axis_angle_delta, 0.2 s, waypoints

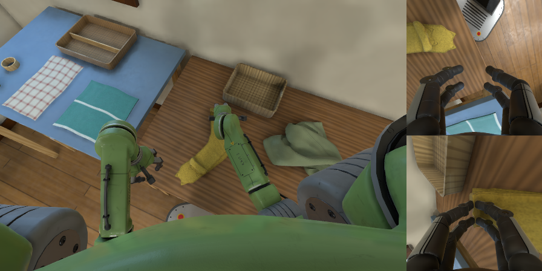R 523 -144 49, 67 -8 -74, -74 9 -67, 0, tips 18 -6 148, 18 8 147, -18 9 147, -18 -6 148. L 282 158 141, 0 0 -100, -51 86 0, 40, tips 18 28 147, 18 -28 146, -18 -28 146, -18 27 147. Base. Head -8 66. Camera 89 -8 800, 40 -6 -91, -14 -99 0

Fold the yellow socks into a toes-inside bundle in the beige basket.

right position: 0.1 0.0 -0.4; rotation: -0.08 -1.00 0.00 9.0; gripper: 0.0; thumb: 0.0 3.2 -2.1; index: 0.0 -4.2 -2.9; middle: 0.0 -4.1 -2.9; ring: 0.0 4.2 -3.2
left position: 0.0 0.0 0.0; rotation: -0.33 0.38 0.86 0.1; gripper: 4.0; thumb: 0.0 0.0 0.0; index: 0.0 -0.1 0.0; middle: 0.0 -0.1 0.0; ring: 0.0 0.0 0.0
base: 0.0 0.0 0.0
